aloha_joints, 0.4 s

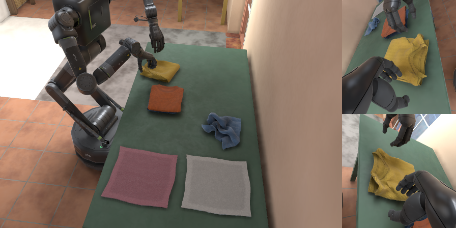R joints 44 30 -56 118 56 -75 -1, 365 -8 888, 0 0 -100, 34 94 0, 47, tips 15 16 125, 21 77 125, 4 78 125, -13 78 121, -28 80 109. L joints 40 77 -59 135 61 -48 13, 322 213 888, 0 0 -100, -68 73 1, 46, tips 15 -16 124, 21 -77 125, 4 -78 125, -12 -78 121, -28 -80 109. Torso joints 309. Base. Camera 1027 -1305 1878, -26 68 -68, 93 38 2
[0.702, 1.341, -1.036, 2.365, 1.059, -0.835, 0.227, 0.48, 0.015, -0.016, 0.124, 0.021, -0.077, 0.125, 0.004, -0.078, 0.125, -0.012, -0.078, 0.121, -0.028, -0.080, 0.109, 0.773, 0.521, -0.972, 2.062, 0.978, -1.306, -0.020, 0.49, 0.015, 0.016, 0.125, 0.021, 0.077, 0.125, 0.004, 0.078, 0.125, -0.013, 0.078, 0.121, -0.028, 0.080, 0.109, 0.309, 0.000, 0.000, 0.000]

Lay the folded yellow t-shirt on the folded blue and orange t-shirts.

[0.678, 1.308, -1.025, 2.377, 0.943, -0.870, 0.410, 0.59, 0.015, -0.011, 0.124, 0.021, -0.082, 0.125, 0.004, -0.083, 0.125, -0.012, -0.083, 0.121, -0.028, -0.085, 0.109, 0.745, 0.493, -0.970, 2.082, 0.881, -1.326, 0.127, 0.57, 0.015, 0.012, 0.125, 0.021, 0.082, 0.125, 0.004, 0.082, 0.125, -0.013, 0.083, 0.121, -0.028, 0.085, 0.109, 0.309, 0.000, 0.000, 0.000]
